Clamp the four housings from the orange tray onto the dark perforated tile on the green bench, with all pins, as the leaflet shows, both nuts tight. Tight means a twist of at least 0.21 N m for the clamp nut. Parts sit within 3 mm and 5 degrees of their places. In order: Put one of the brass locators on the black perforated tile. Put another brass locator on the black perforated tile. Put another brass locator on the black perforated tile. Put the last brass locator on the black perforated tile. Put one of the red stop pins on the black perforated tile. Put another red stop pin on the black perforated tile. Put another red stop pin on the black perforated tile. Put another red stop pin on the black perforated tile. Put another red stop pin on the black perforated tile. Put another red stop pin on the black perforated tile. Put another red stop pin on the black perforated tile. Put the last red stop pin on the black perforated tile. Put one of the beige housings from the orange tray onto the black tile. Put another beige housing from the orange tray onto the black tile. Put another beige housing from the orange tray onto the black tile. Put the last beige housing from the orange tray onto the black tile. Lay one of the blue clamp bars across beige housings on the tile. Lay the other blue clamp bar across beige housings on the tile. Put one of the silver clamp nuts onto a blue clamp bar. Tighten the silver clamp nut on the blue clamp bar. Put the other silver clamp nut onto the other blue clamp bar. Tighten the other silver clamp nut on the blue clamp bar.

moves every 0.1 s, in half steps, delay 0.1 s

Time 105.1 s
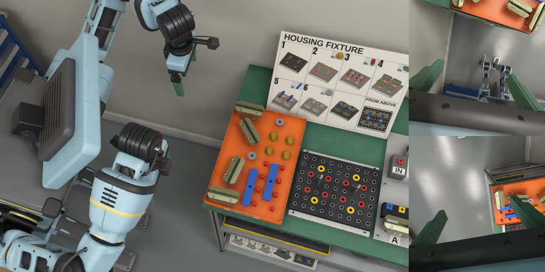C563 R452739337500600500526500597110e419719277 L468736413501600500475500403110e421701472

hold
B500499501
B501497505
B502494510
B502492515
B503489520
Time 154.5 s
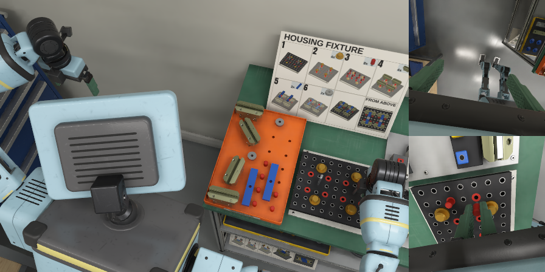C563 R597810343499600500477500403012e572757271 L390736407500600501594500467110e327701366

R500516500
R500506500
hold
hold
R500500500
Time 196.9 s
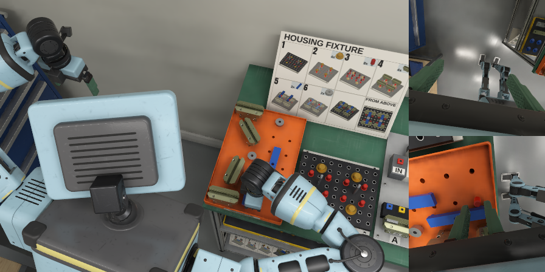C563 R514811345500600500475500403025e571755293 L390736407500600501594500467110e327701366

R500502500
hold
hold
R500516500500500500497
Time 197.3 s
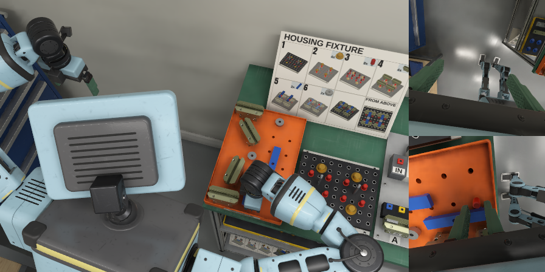C563 R514812345500600500475500403025e571755293 L390736407500600501594500467110e327701366

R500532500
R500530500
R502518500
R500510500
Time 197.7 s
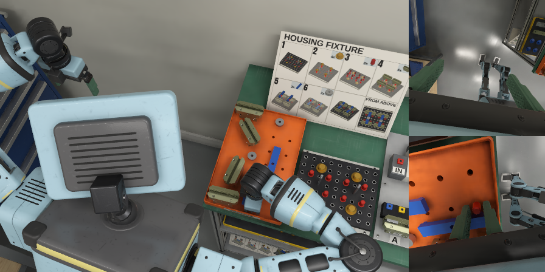C563 R515817345500600500475500403022e571757293 L390736407500600501594500467110e327701366

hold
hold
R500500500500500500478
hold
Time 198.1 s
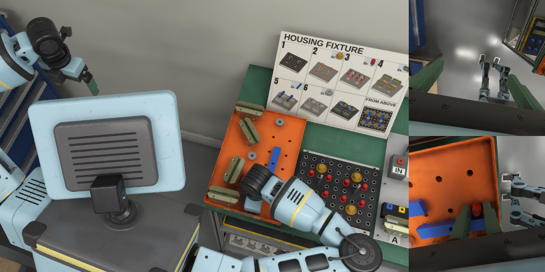C563 R514818345500600500475500403016e571758293 L390736407500600501594500467110e327701366

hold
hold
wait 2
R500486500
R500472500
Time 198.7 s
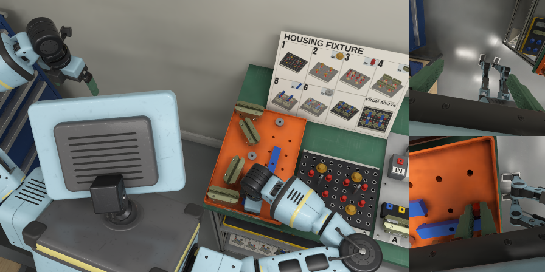C563 R514817345500600500475500403012e571757293 L390736407500600501594500467110e327701366

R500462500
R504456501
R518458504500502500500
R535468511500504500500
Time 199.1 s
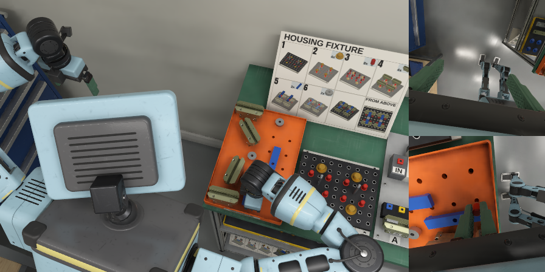C563 R515809345500600500474500403012e571754291 L390736407500600501594500467110e327701366

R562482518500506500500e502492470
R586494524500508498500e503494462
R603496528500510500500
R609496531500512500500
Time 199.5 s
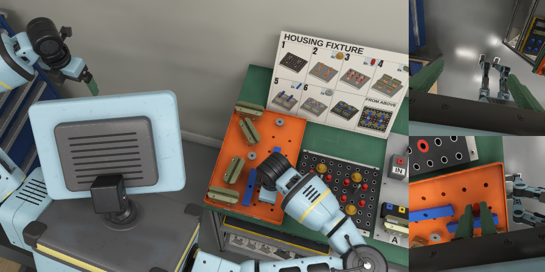C563 R530805349500600500469500405012e572754283 L390736407500600501594500467110e327702366

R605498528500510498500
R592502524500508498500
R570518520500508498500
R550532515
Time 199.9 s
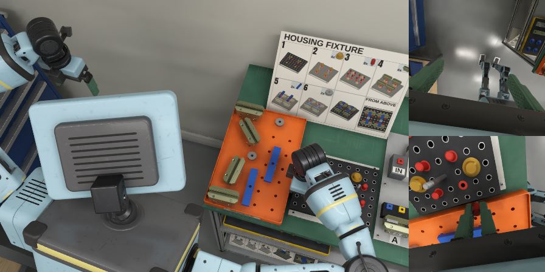C563 R552805355499600500462500407012e572755281 L390736407500600501594500467110e327702366

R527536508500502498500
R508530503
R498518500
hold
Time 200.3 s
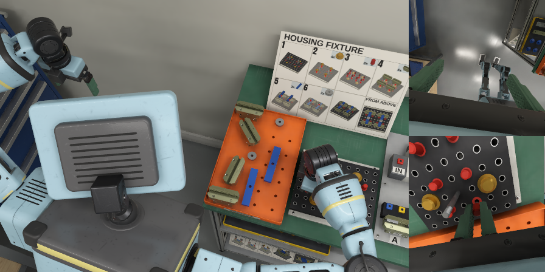C563 R557812356500600500461500408012e572757281 L390736407500600501594500467110e327702366

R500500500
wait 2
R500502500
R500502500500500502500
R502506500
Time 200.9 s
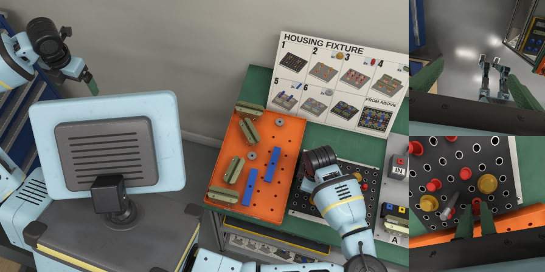C563 R557813356500600500461500408012e572757281 L390736407500600501594500467110e327702366

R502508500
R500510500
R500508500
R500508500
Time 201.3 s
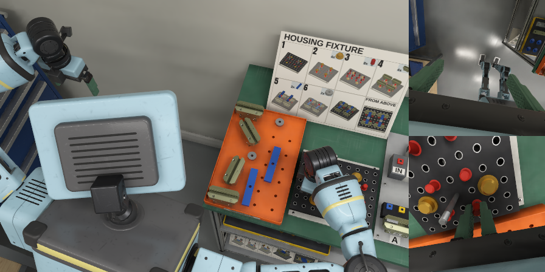C563 R557815356499600500461500408012e572757281 L390736407500600501594500467110e327702366

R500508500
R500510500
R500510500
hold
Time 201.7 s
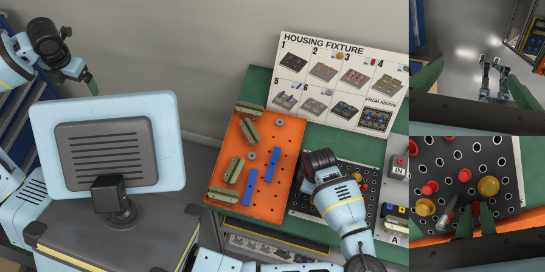C563 R557817356499600500461500408012e572758281 L390736407500600501594500467110e327702366

hold
R500502500500500500514
R500502500500500500510
hold
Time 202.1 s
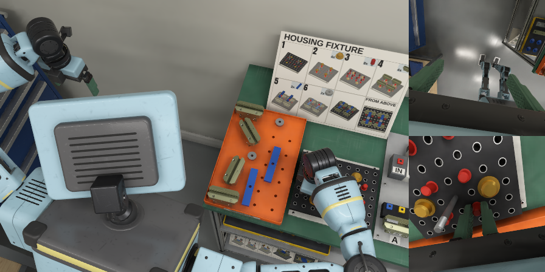C563 R557817356500600500461500408024e572758281 L390736407500600501594500467110e327702366

hold
R500496500
R500482500
R498464500
R496450499500504500500
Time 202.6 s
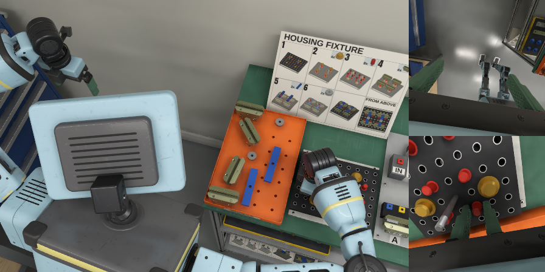C563 R557814356500600500461500408022e572757281 L390736407500600501594500467110e327702366

R490444503500510500505e499482506
R466458510500526500500e500480516
R444478515500544500511
R425488518500560500500
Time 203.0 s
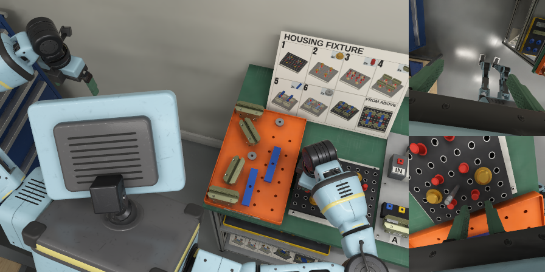C563 R552804357500600500448500415034e572754284 L390736407500600501594500467110e327701366

R412486522500570500506
R404488523500576502500
R402490523500578502507e487482569
R402488523500580502500e482476570
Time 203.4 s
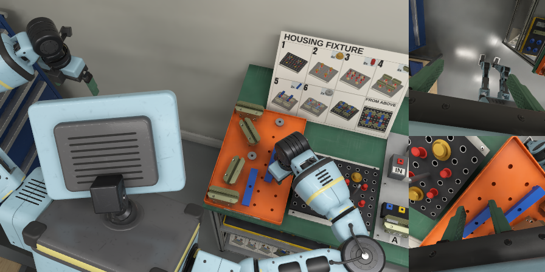C563 R532802362500600501411500454046e570751298 L390736407500600501594500467110e327701366

R406486524500578500506
R406488524500576502500
R408490522500574502504
R419498519500566500500e465482566
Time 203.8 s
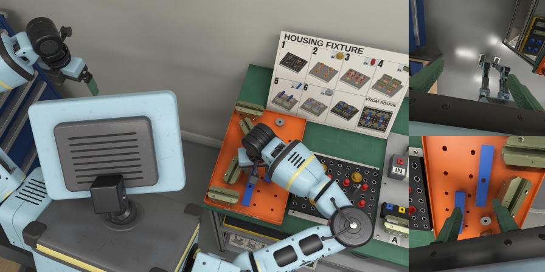C563 R511799368500600500401500510057e564747315 L390736407500600501594500467110e327701366

R435512515500554500500e470490555
R458524509500536502500e481502534
R483528504500516502500
R496520501
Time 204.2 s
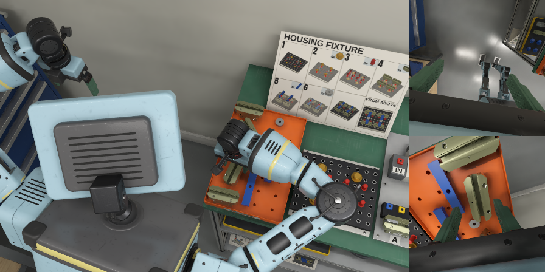C563 R499802370500600500410500544057e559746323 L390736407500600501594500467110e327701366

hold
hold
R500512500500500500496
R500526500
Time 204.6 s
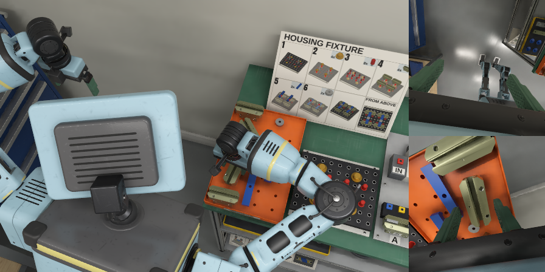C563 R499804371500600500410500544055e559748323 L390736407500600501594500467110e327701366

R500534498
R500534500
R500524500
R500514500
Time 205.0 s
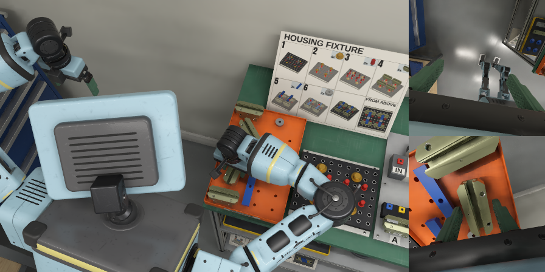C563 R499811371500600500410500544053e559751324 L390736407500600501594500467110e327701366

hold
hold
R500500500500500500460
R500500500500500500460
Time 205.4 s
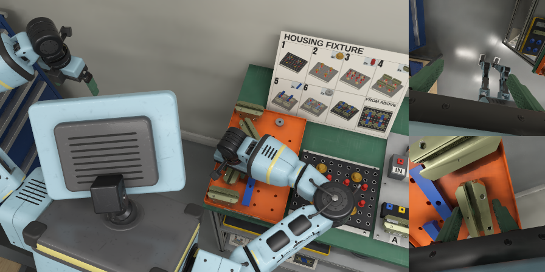C563 R499812370500600500410500544053e559751324 L390736407500600501594500467110e327701366

R500500500500500500460
R500500500500500500490
R500500500500500500490
R500500500500500500490
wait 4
R500482500
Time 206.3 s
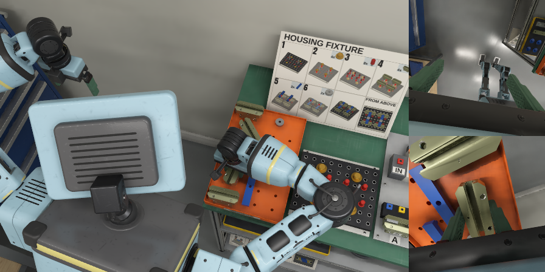C563 R499812370500600500410500544041e559751324 L390736407500600501594500467110e327701366

R500462500
R504442501500496500500
R514432500500492500500e504466486
R536444499500482500500e510472471
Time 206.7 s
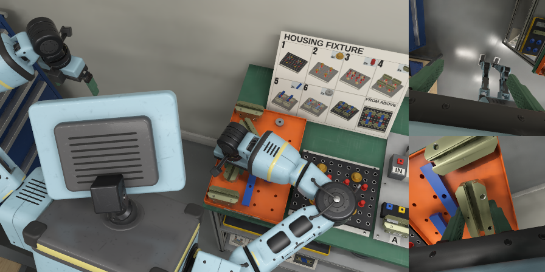C563 R500801370500600500409500541041e560746322 L390736407500600501594500467110e327701366

R561462498500470500500
R587476496500458500500
R605478496500448500500
R614480495500442498500
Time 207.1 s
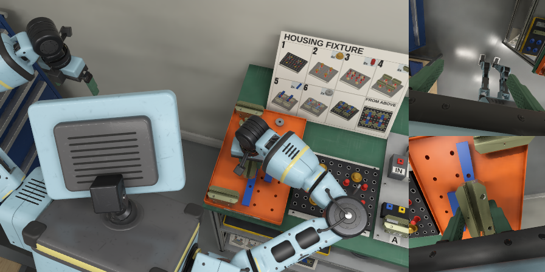C563 R518795370499600500401499512041e566747309 L390736407500600501594500467110e327701366

R614480495500442498500
R616480495500442498500e515504446
R616482493500442498500e513502449
R616480493500440500500e510504457
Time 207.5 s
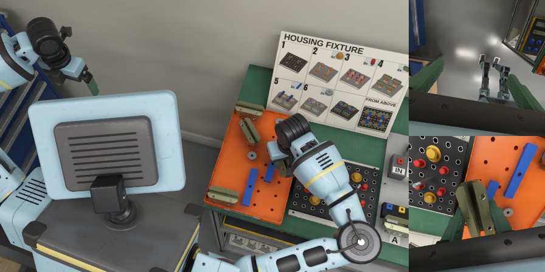C563 R544791368500600500405500468041e570748297 L390736407500600501594500467110e327701366

R618478496500440500500e506504471
R618480496500440498500e503498478
R618482496500440498500
R616484495500442498500
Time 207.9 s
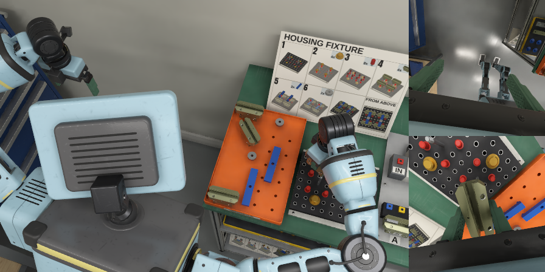C563 R570787367499600500429499429041e571749292 L390736407500600501594500467110e327701366

R613490497500442498500
R603518498500446498500
R591548498500452498500
R561570498500468498500
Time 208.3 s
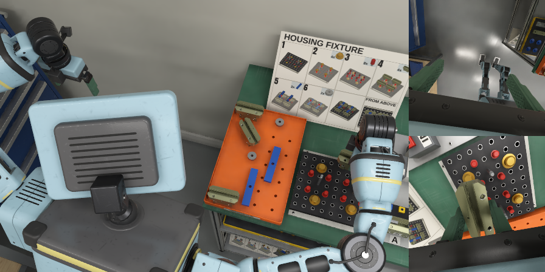C563 R593791366499600500463499407041e571750294 L390736407500600501594500467110e327701366

R530574500500484498500e502516500
R510558501500494498500
R502536500
R498518500
